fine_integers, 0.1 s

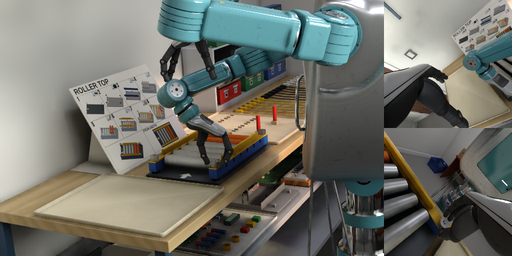R 411 -51 68, 0 1 -100, -99 -10 0, 29, tips 15 25 124, 21 69 125, 4 68 125. L 412 89 336, 0 0 -100, -100 0 0, 96, tips 15 12 123, 21 -106 124, 4 -106 125. Base. Camera -131 1557 623, 34 -90 -26, -94 -33 -8
41080,-5056,6849,-23254,20995,111,2850,1499,2500,12407,2079,6864,12512,405,6838,12527,41225,8884,33609,-22222,22198,17,9600,1517,1197,12310,2120,-10566,12424,410,-10620,12530,0,0,0

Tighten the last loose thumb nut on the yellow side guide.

41136,-5197,6848,-25712,18056,73,2811,1516,2506,12409,2078,6874,12512,406,6789,12509,41218,8873,33626,-22220,22198,14,9600,1517,1196,12310,2120,-10566,12424,410,-10620,12530,-7,-7,-2
